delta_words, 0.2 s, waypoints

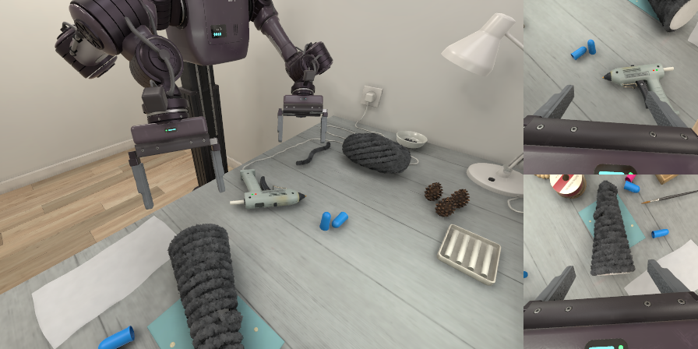R -133 260 311, 15 90 -41, -94 0 -35, 110. L 111 311 611, -6 75 -66, -100 0 9, 110. Camera 473, -1 58 81, 100 1 0

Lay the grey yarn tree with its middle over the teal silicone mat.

R up 1 L right 0
